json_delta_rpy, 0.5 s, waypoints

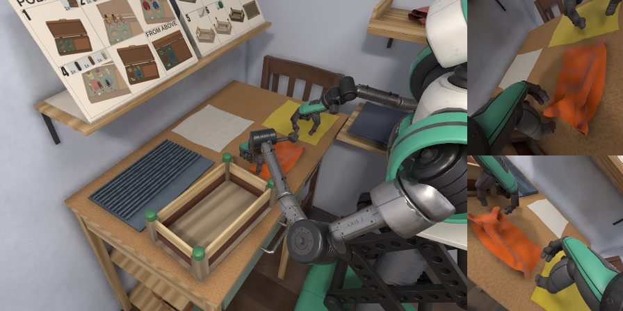R 394 -242 885, 5 -1 -100, 100 7 5, 36, tips 15 21 124, 24 72 125, 6 72 125, -10 40 66, -21 39 59. L 493 -35 835, -1 1 -100, -64 77 2, 46, tips 15 -17 124, 24 -77 125, 6 -77 125, -10 -40 66, -22 -39 59. Base. Camera 177 732 1585, 35 -67 -65, -89 -46 0

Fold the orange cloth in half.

{"right": {"thumb": {"thumb_x": 0.1, "thumb_y": 0.1, "thumb_z": 0.0}, "index": {"index_x": -0.3, "index_y": 0.5, "index_z": -0.2}, "middle": {"middle_x": -0.2, "middle_y": 0.0, "middle_z": -0.4}, "ring": {"ring_x": -0.3, "ring_y": -0.4, "ring_z": 0.2}, "little": {"little_x": 0.5, "little_y": 0.2, "little_z": -0.2}}, "left": {"position": {"x": 0.0, "y": 0.4, "z": -15.2}, "rotation": {"roll": -0.1, "pitch": -0.2, "yaw": 0.1}, "grip": 0.47, "thumb": {"thumb_x": 0.1, "thumb_y": 0.2, "thumb_z": 0.0}, "index": {"index_x": 0.0, "index_y": -0.1, "index_z": 0.0}, "middle": {"middle_x": 0.0, "middle_y": -0.1, "middle_z": 0.0}, "little": {"little_x": 0.4, "little_y": -0.2, "little_z": -0.8}}, "base": {"forward": -0.1, "left": -0.2, "turn_left": 0.0}}
